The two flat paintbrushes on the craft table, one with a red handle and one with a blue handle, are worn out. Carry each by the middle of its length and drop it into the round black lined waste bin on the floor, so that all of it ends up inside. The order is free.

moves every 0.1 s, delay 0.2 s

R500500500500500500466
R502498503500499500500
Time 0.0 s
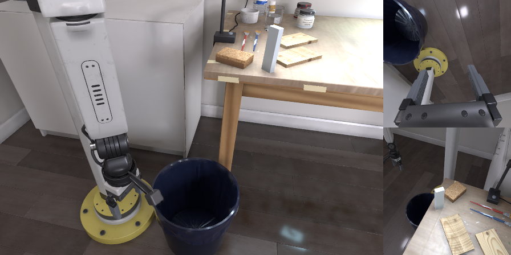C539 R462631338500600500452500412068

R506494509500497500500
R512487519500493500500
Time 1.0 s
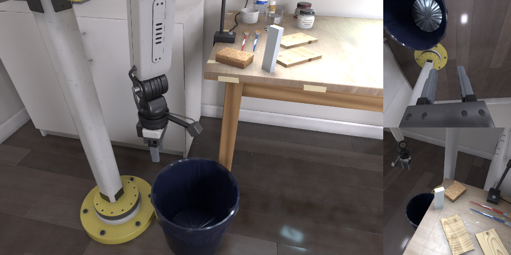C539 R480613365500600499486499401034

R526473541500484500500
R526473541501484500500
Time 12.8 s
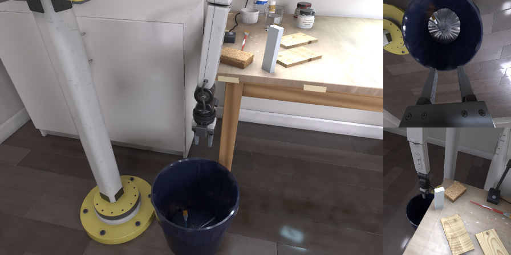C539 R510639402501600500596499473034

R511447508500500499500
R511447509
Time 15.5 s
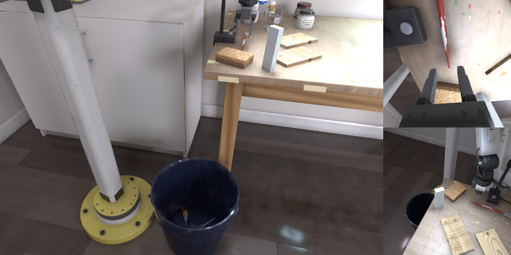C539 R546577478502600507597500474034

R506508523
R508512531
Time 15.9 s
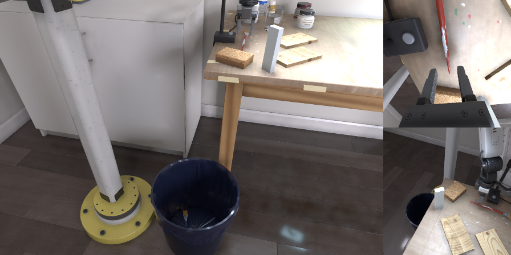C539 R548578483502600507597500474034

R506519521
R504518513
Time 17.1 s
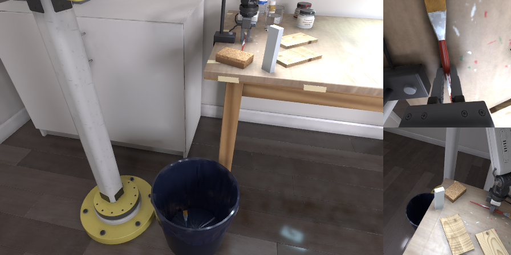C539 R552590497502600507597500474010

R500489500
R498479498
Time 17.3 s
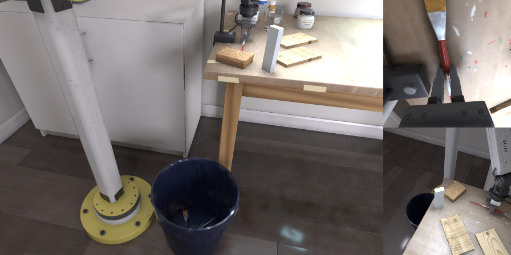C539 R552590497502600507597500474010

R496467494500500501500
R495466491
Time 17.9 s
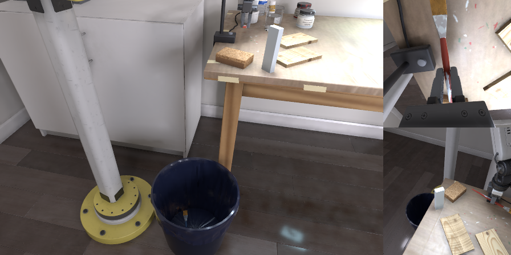C539 R550575494501600507597500474011

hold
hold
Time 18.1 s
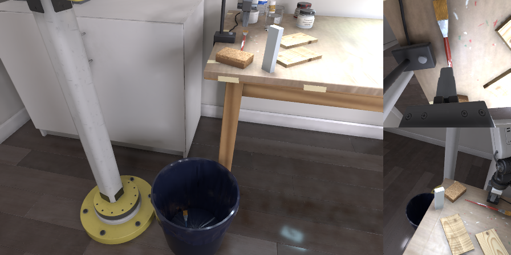C539 R549575493501600507597501474000

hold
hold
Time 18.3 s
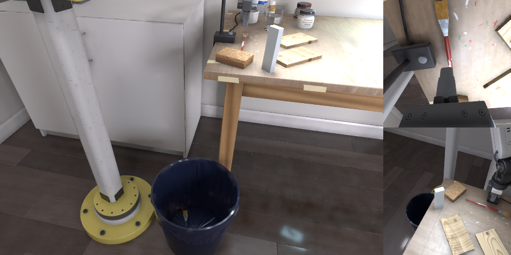C539 R549575493501600507597501474000

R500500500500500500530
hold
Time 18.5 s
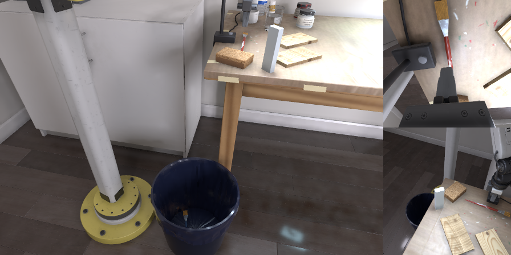C539 R549575493501600507597501474000

hold
hold
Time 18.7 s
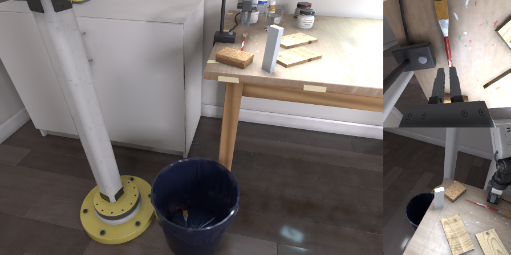C539 R549575493501600507597501474008

hold
R500504499
R501509498498499500500
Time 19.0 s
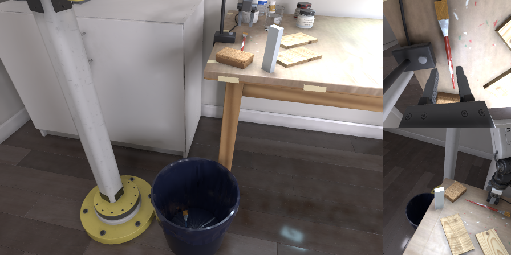C539 R549575493501600507597501474030

R502518497497497501500
R502527497495496501500
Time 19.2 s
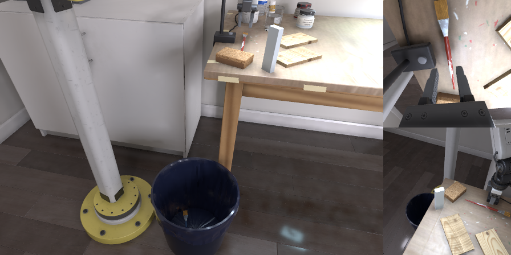C539 R549576493501600506597500475030

R502529497496497500500
R500525498498499500500
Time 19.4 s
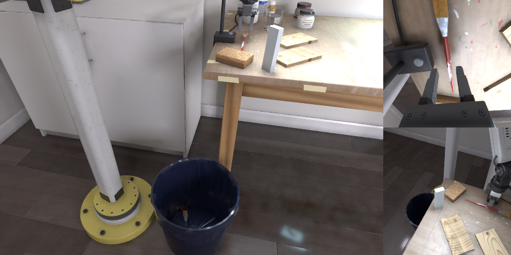C539 R550579493500600504597501476030

R500518499
R500512500
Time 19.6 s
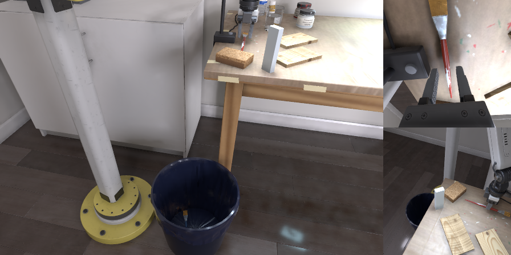C539 R550586492500600501598500479030

R500506500
hold
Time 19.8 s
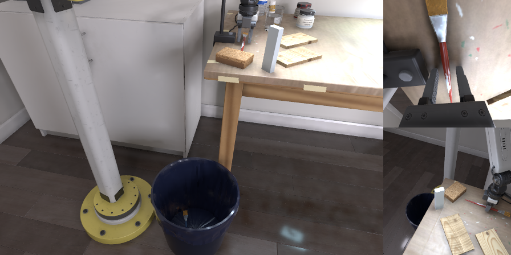C539 R550590492500600500598500479030

R500500500500500500470
hold
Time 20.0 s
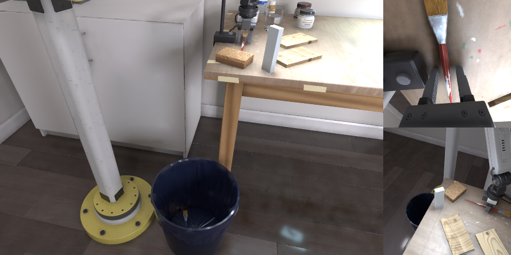C539 R550591492500600500598500479030

hold
hold
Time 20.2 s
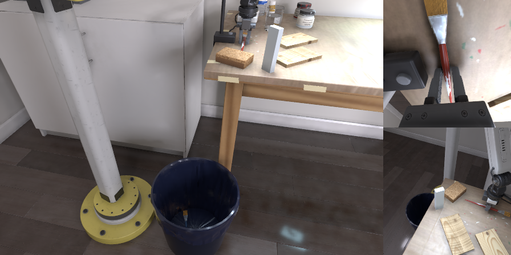C539 R550591492500600500598500479017

hold
R500495500
R500488500
R500476498
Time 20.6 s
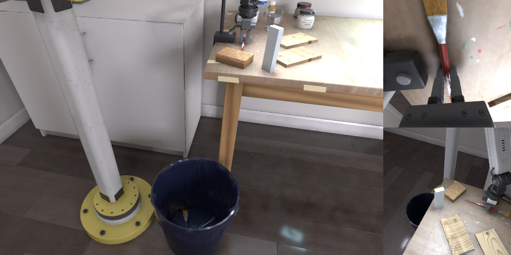C539 R550591492500600500598500479010

R498465495
R495466492
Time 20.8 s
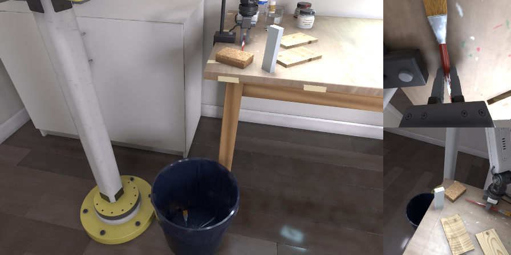C539 R550588492500600500598500479010

R493478491
R494489493
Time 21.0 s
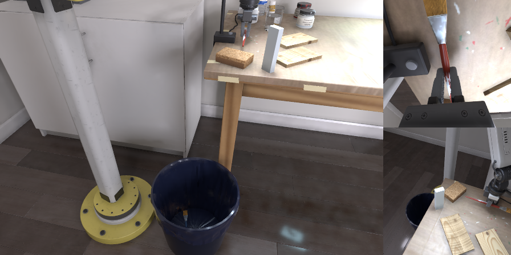C539 R550581491500600500598500479010

R497496496
hold
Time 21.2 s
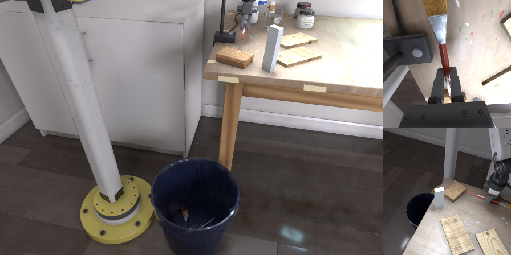C539 R548576489500600500598500479010

hold
R499500500
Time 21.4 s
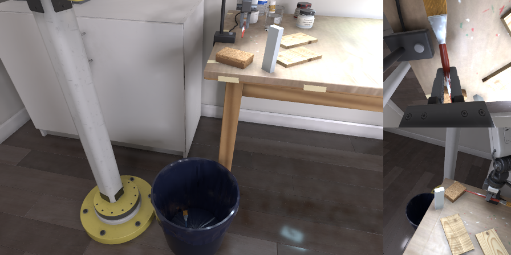C539 R547575488500600500598500479010

R496497496
R490494489
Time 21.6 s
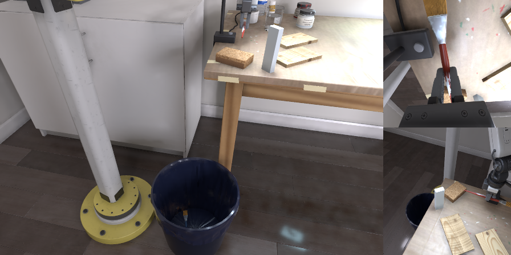C539 R547575488500600500598500479010

R481492479
R471491470
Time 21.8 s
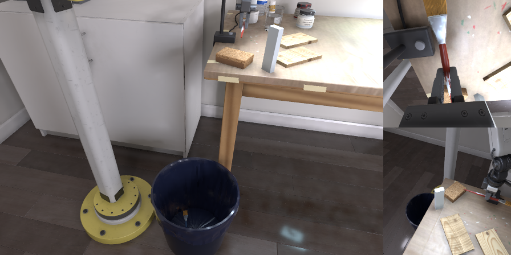C539 R546574486500600500598500479010

R465492463
R463495460
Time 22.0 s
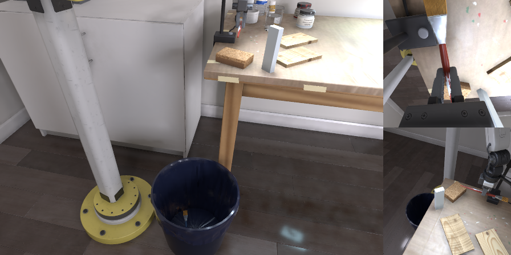C539 R541572481500600500598500479010

R462498460
R461500461
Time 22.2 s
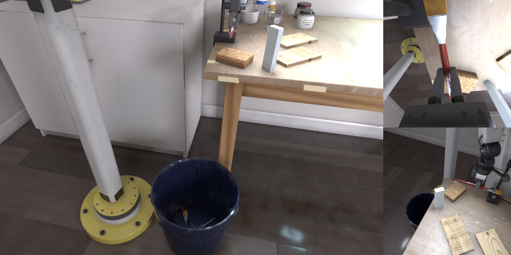C539 R536571475500600501598500479010

R461503461
R461506460
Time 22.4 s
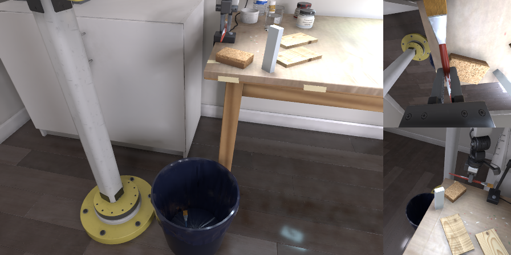C539 R525570465500600501598500479010

R462510461
R463514462
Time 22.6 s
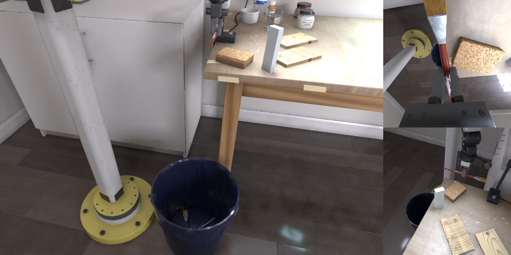C539 R519571458500600501598500479010

R464519463
R466525464
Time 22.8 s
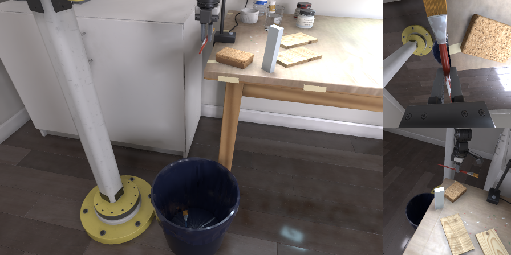C539 R509574448500600501598500479010

R470532467
R475538471
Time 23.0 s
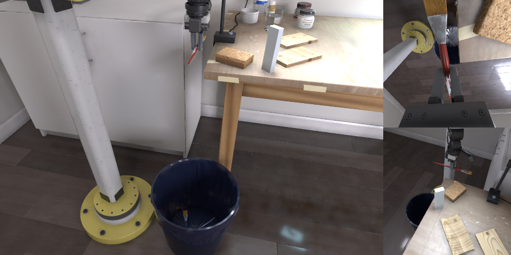C539 R501578440500600500598500479010

R481543474
R486547477
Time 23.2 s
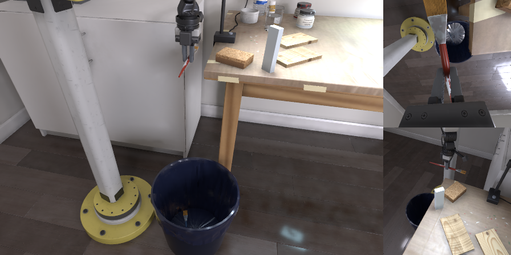C539 R495586433500600501598500479010

R491550479
R496551481
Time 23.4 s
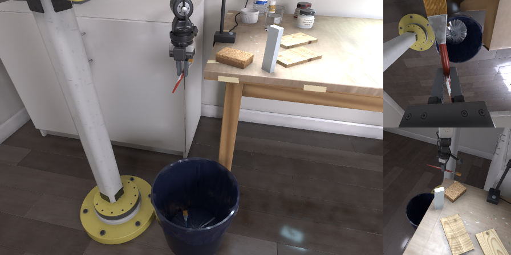C539 R492595428500600501598500479010

R500552482
R503552483
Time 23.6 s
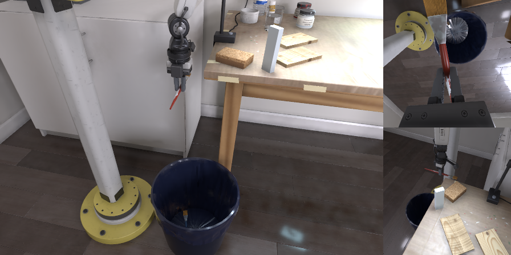C539 R490606423500600500598500479010

R505551482
R507551481
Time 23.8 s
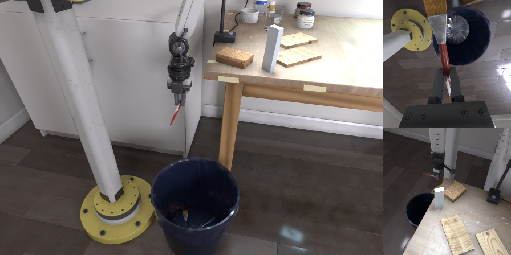C539 R490618419500600500598500479010

R509550481
R511550481
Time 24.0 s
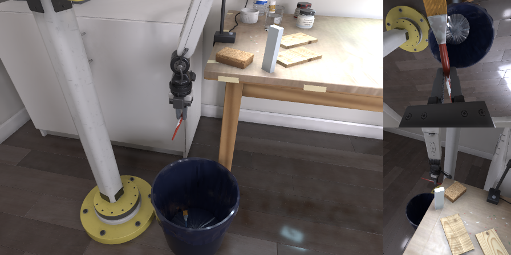C539 R491629415500600500598500479010

R512550481
R512549481
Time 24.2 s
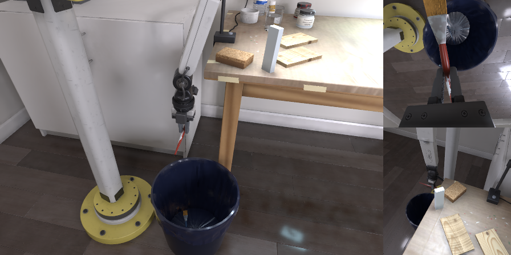C539 R494640411500600500598500479010

R512547482
R512546483
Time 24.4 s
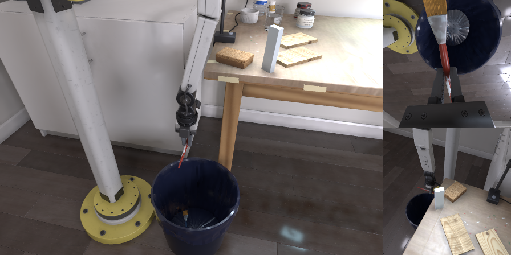C539 R496651407500600500598500479010

R511542484
R510537486
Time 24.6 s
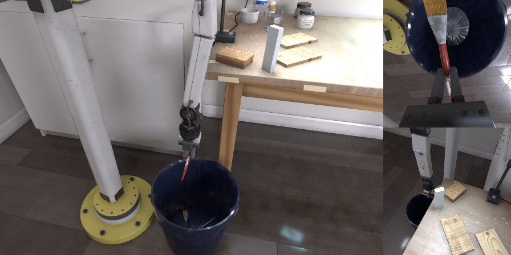C539 R498661403500600500598500479010

R508527490
R506517493
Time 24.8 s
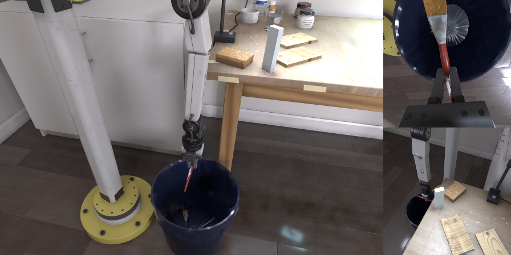C539 R500670400500600500598500479010

R504508496
hold
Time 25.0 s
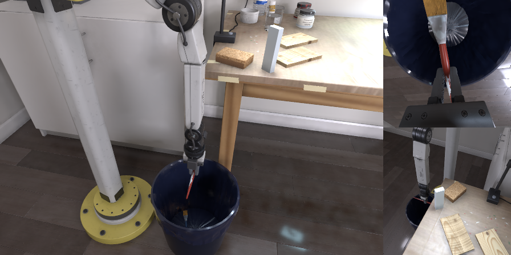C539 R502675398500600500598500479010

hold
hold
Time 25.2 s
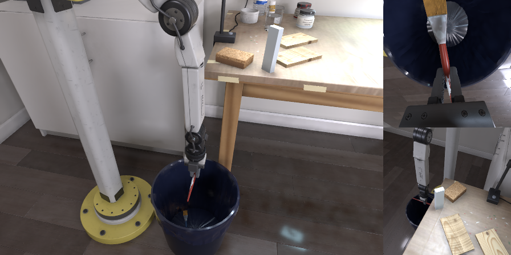C539 R502676398500600500598500479010

hold
R500500500500500500522
hold
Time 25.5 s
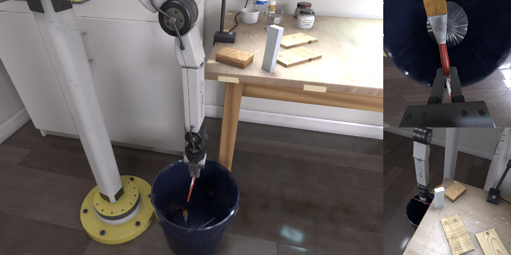C539 R502676398500600500598500479010

hold
hold
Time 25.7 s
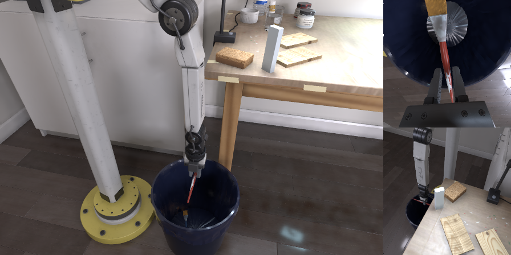C539 R502676398500600500598500479029

R500498499500500500536
R499491497
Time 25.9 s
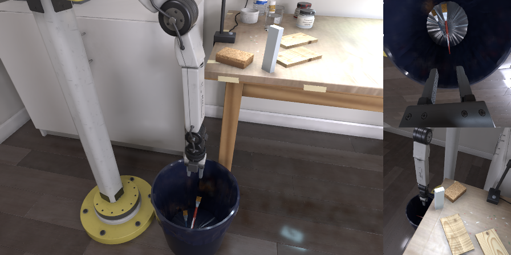C539 R502676398500600500598500479032

R499480494
R498467489
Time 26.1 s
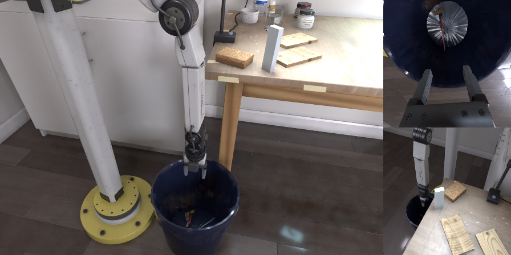C539 R502675397500600500598500479064

R497459486
R496459486
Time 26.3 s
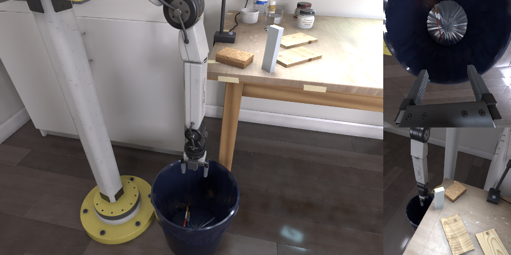C539 R502670396500600500598500479068

R497464488
R498474491
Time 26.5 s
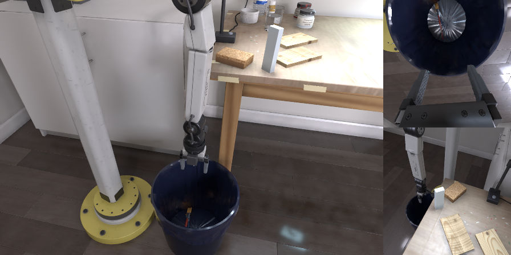C539 R501661392500600500598500479068

R499485495
R499494498
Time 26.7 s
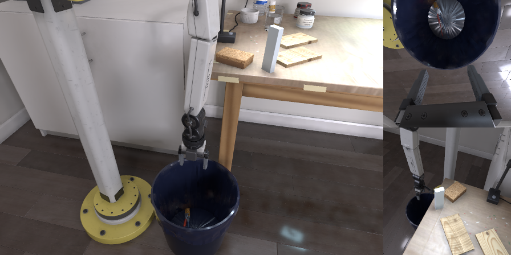C539 R501654390500600500598500479068

R500499499
hold
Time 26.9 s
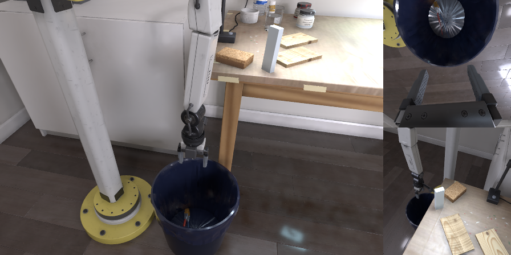C539 R500651389500600500598500479068

hold
hold
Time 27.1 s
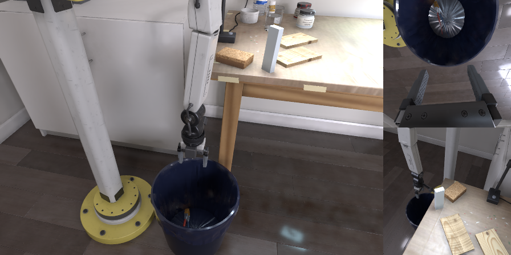C539 R500651389500600500598500479068

hold
hold
